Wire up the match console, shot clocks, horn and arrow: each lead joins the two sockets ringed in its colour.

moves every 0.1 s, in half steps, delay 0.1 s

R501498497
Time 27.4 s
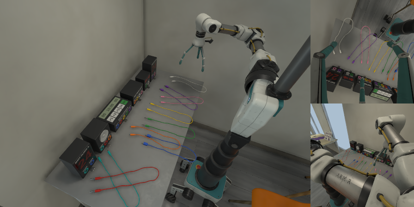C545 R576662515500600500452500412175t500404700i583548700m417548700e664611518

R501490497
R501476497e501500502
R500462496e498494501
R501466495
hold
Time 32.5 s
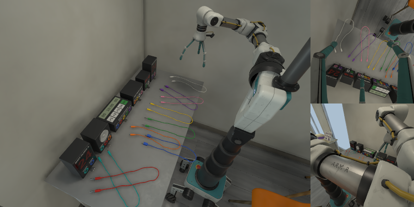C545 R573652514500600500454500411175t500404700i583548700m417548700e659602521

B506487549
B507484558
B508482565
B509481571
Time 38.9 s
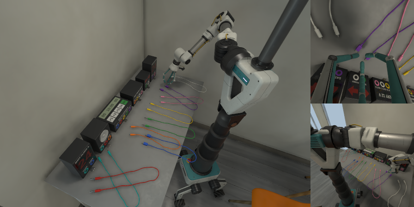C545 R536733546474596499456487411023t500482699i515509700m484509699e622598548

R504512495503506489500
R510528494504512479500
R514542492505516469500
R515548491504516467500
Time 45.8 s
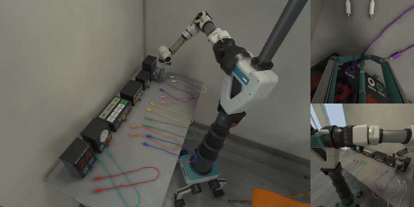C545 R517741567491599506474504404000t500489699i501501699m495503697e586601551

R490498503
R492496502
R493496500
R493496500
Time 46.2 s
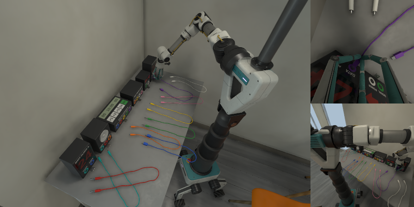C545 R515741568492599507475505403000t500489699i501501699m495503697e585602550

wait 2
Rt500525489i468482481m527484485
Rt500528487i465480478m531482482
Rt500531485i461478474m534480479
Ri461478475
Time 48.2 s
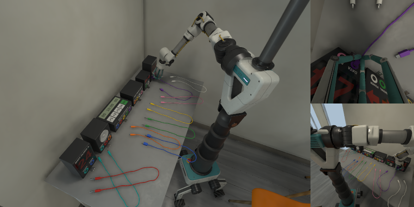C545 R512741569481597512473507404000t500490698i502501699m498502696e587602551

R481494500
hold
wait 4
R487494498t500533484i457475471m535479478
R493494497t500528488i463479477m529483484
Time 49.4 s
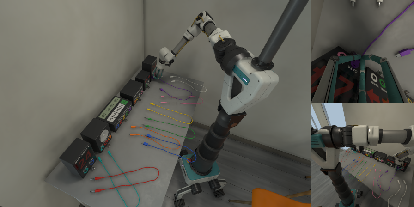C545 R512741569480597512474506404000t500489698i502501699m498502696e588601551

R504498495t500494501i513507500m488506503
Rt500492501i515508500m487507503
Rt500492501i515507501m490506503
Rt500497501i506503501m495503502
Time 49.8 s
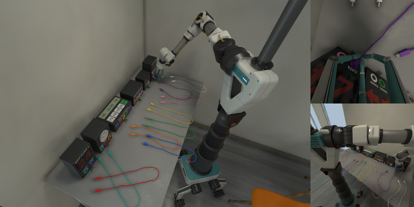C545 R512741569480597512474506404016t500484699i512507699m488507698e588601551

Ri500500501m499500500
Rt500501500i498499500m501500500
hold
hold
hold
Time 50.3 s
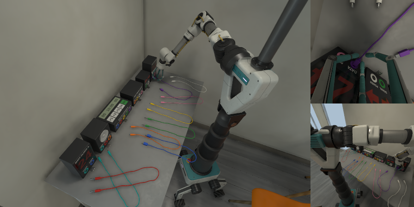C545 R513741569480597512474506404024t500481700i516509699m484510700e588601551

R508476493
R513456483498498501500
R521444453496494500500
R526446422491490501500
R527454397488486500500e544480499
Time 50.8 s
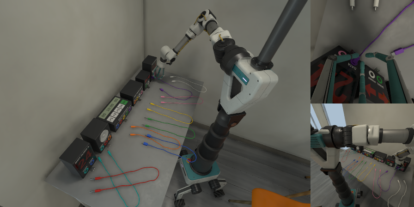C545 R515734564480597510476505403024t500481700i516509699m484510700e596596551

R529466385487484501500
R530484379487484501500
R532500378486484499500
R531510377486484499500e498504501
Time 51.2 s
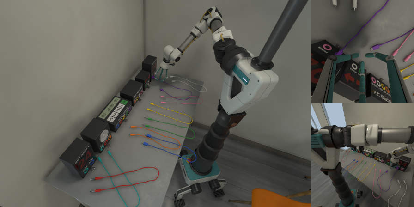C545 R520729544478598501485497401024t500481700i516509699m484510700e601594551

R529514378484484500500e494510501
R528516383485484502500e491518501
R528516390487486501500
R522512412491490501500
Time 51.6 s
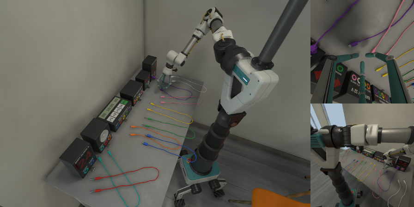C545 R525732522479597490494489401024t500481700i516509699m484510700e601596551

R516506437493492500500
R510502466
hold
R501500495
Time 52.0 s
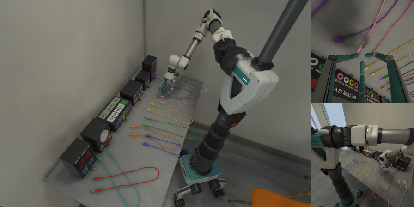C545 R527733511479597486499485401024t500481700i516509699m484510700e599597551

hold
hold
hold
hold
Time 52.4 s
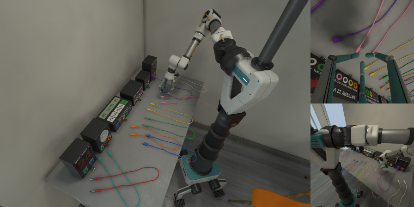C545 R527733511479597485499485401024t500481700i516509699m484510700e599597551

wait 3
R504512500508494493500
R508526502517488485500
R509540504524482481500
R509544504524482478500
R509544504519486484500
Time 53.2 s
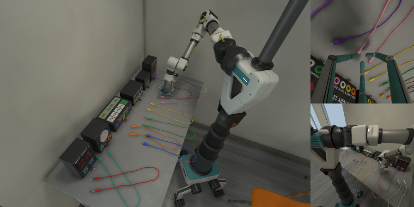C545 R529739513488599494506494400024t500481700i516509699m484510700e589601551

R508544502513492490500
R505536501
R503526498
R501512497
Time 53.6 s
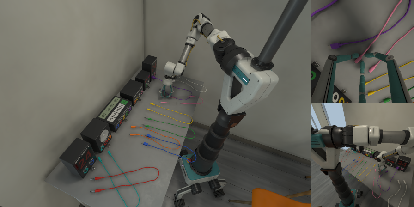C545 R530747514495600500510501401024t500481700i516509699m484510700e582605550

R501504497
hold
Rt500503500i498499500m503498500
R502500499t500505500i496498500m505497500
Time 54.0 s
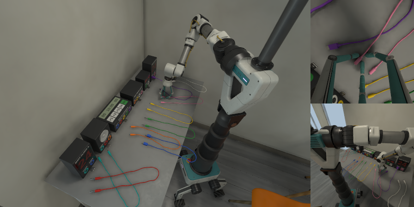C545 R530748514495600500510501401023t500482700i516509699m485509700e581606550

Rt500505500m505497500
Rt500505500i496498501m505497500
Rt500506500m505497500
Rt500500499i496498500m501499499
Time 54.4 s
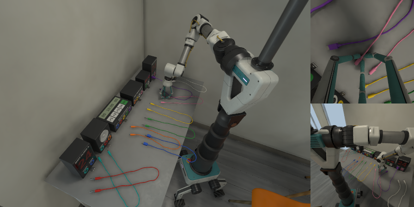C545 R530748514495600500510501401012t500488700i511507700m490507701e581606550

Rt500499499i495497500
hold
Ri496497500
Ri496497500
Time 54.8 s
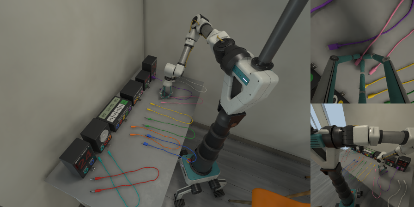C545 R530748514495600500510501401010t500486699i507504700m489507700e581606550

Ri496497500
Ri495497500
hold
Rt500503499i497498498m503498499
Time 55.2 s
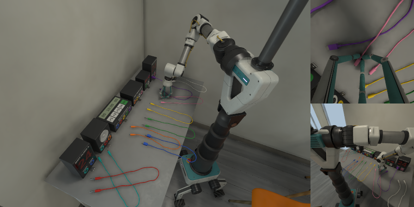C545 R530748514495600500510501401007t500486700i503502700m490506699e581606550

Rt500509497i490494495m511493496
Rt500515495i483489491m518489493
Rt500511496i486491493m512493495
Rt500511496
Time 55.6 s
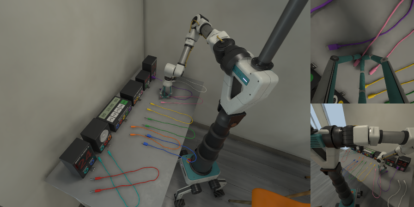C545 R530748514494600500510501401001t500488699i503502699m494503698e581606550

R503500498
hold
Rm511494495
Rt500512496i484490492m513493494
Rt500514495i482489491m515491493
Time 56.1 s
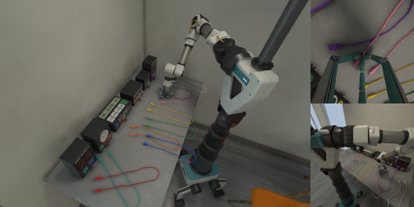C545 R530748514494600500510501401001t500488699i502502699m494503698e581606550

Rt500516494i480488490m517490492
hold
hold
R501486497t500524490i470482483m526485486
R502470499500502500500t500530486i463478476m534481479
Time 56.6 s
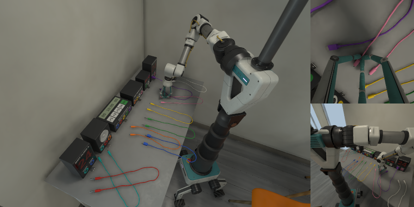C545 R530748514494600500510501401001t500489698i502502699m495503698e581605550

R501444502500504500500t500527488i466480479m530483482
R503428510500508500500t500521492i473484485m523487488e558472507
R506430541501512502500
R507444575501516502500
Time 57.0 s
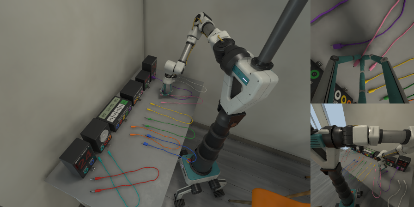C545 R530739515494600501507501400000t500489698i502502699m495503697e591601551

R510462603501516502500
R510474615500516500500e553472499
R511480619501514502500
R511482619501514502500
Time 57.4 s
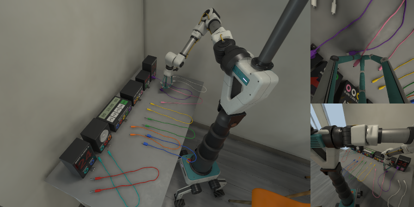C545 R532732533494600501497501400000t500489698i502502699m495503697e601595551

R511482619501514502500
R511482619501516502500e520488498
R510482618501516502500e513498499
R509486616501516502500e503506501
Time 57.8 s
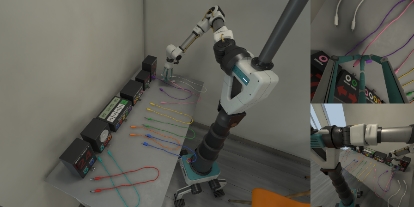C545 R534729556493600502488501401000t500489698i502502699m495503697e606592550

R496500607501516502500e479516503
R479520594503516501500e455532506
R459542569503514501500e427542506
R448554545503512501500
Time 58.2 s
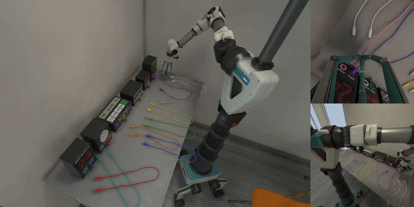C545 R532731575492600503478501402000t500489698i502502699m495503697e601596551

R452552524503508501500
R462542514503506501500
R480524505
hold
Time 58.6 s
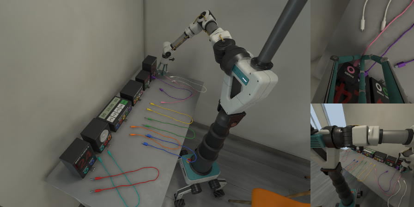C545 R524740580492600504473501404000t500489698i502502699m495503697e589601551

hold
R502496496
hold
hold
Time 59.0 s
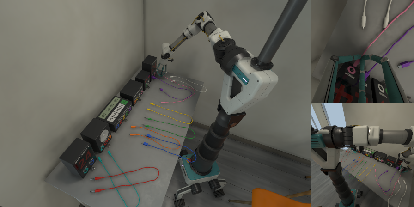C545 R523741580492600504473502404000t500489698i502502699m495503697e589601551

R502496496498500501500
hold
hold
hold
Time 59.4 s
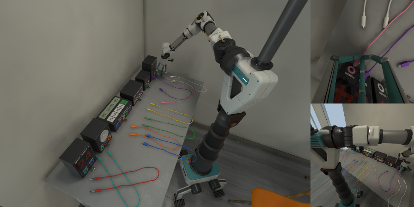C545 R523741580492600503473501404000t500489698i502502699m495503697e589601551

R492500498501500502500
R486504499502500503500
R482504501
R487502501
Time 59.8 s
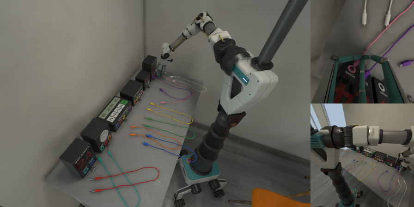C545 R521742581490599504473501404000t500489698i502502699m495503697e587602551

R487498501501500502500
R488498500
R491496501
R491496501
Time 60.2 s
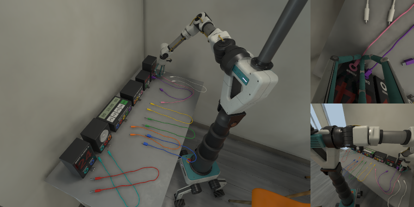C545 R519742582490599504473501404000t500489698i502502699m495503697e586603551

Rt500523491i471483483m525485486
Rt500526489i467481480m529483484
Rt500529487i463479477m532481481
Rt500530486i462478475m534480479
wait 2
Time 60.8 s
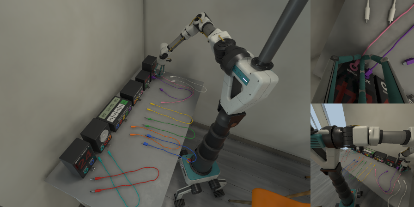C545 R518742582490599504473501404000t500489698i502502698m496503697e585603550

hold
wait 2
R497492499503500510500t500537482i454473467m541476472
R497490499508500516500t500539480i452472464m543475469
R497490499512500523500m543475469
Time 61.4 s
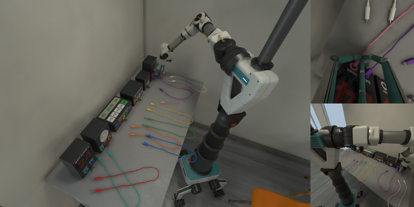C545 R518742582486599506473502404000t500490698i502502698m496502696e587602551

R495492496510500524500
R488494496m543475470
R482492497
R476492498
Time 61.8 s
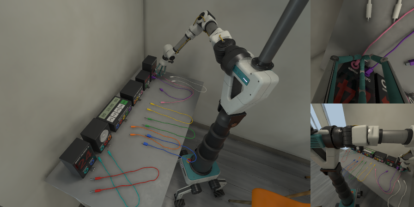C545 R518741582477597510472503404000t500490698i502502698m497502696e590600551

R471492499
R474490499
R478492499
hold
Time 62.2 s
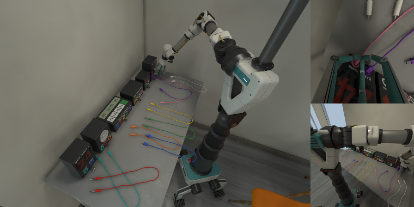C545 R517741582478597510472503404000t500490698i502502698m497502696e590601551

hold
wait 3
R489492497t500532484i458476472m536479477
R495494496t500527488i464479478m530482483
R502496496t500524490i468481481m526485486
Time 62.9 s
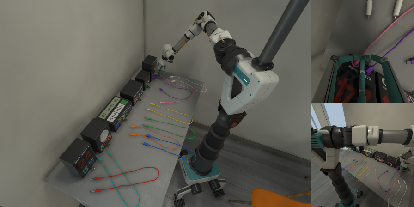C545 R517741582477597510472503404000t500489698i502502699m496502696e590600551

R507498496t500522491i471483483m524486487
R507498496t500516494i480488489m516491492
Rt500503499i499499497m501500499
Rt500494501i512507500m490506502
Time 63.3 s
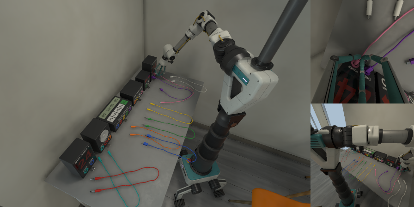C545 R517741582476597510472503404001t500489698i502502698m494503697e591600551

Rt500492502i515507502m489507503
Rt500492501i515507502m491505502
Rt500498500i506503501
Ri500501500
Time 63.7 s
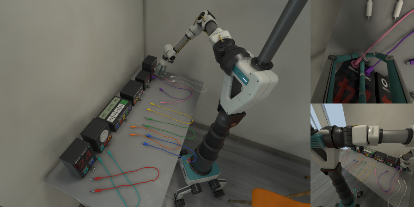C545 R517741582476597510472503404026t500480699i518510700m484509699e591600551

Rt500501500i498499500
Ri498499500
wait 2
R506478490
R511460479500498500500e533490501
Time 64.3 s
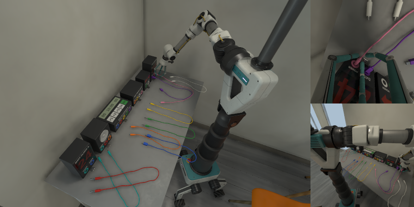C545 R518740582476597510472503404024t500481699i516509700m484509699e592599551

R515450451497492499500
R517456420495488499500
R513462397495482499500
R513466385495480499500
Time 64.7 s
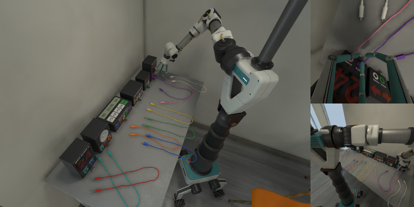C545 R520732570476597507478501402024t500481699i516509699m484509699e601595551

R514472382495480499500e524486497
R515482381492480498500e518496499
R512492379492480498500
R512500379492480498500
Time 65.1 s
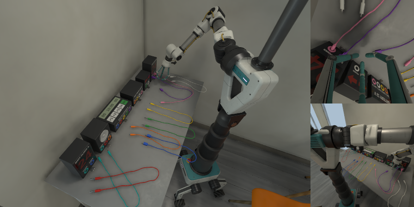C545 R522729552476597501489498401024t500481699i516509699m484509699e605593550

R513506378492480498500
R514508380493480500500e485512502
R514510380493480500500e483518503
R513510378493480500500e476522503
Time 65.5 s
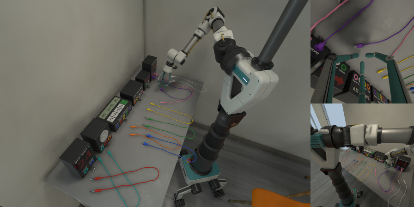C545 R524730527477597493503494400024t500481699i516509699m484509699e604595551

R512510379492480498500e467522503
R513510381492480498500e464524503
R510508389495482499500
R512508400495484499500
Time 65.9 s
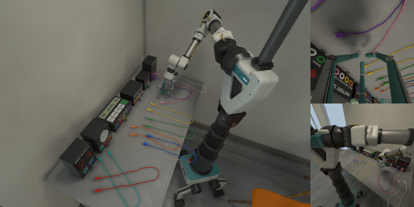C545 R526732506479597486515490402024t500481699i516509699m484509699e598599551

R509504422495488499500
R506504448497490499500
R504502472
hold
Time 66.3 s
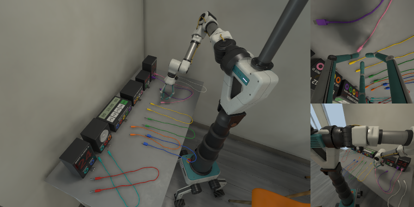C545 R527733495481597484522488403024t500481699i516509700m484509699e592602551

hold
hold
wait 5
R505512501508500493500
R509528504515500486500
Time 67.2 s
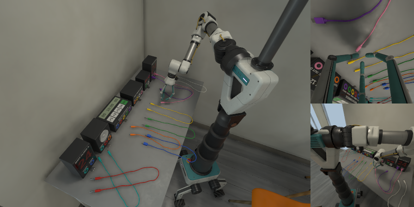C545 R527733495481597484522488403024t500481699i516509699m484509699e592602551

R510542506523498479500
R509548507526498477500
R508546505520498483500
R505542501
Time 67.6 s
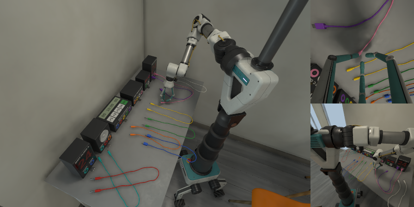C545 R530741497493600496522498402024t500481699i516509700m484509699e578608549

R504534500
R502524499
R502512499
hold
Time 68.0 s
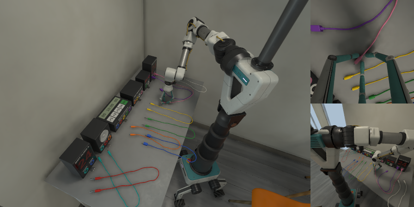C545 R530747497495600499522500402024t500481699i516509700m484509699e574610548

hold
R503498498t500502500i498498500m502499500
Rt500504500i496497500m504498500
Rt500504500i496498500
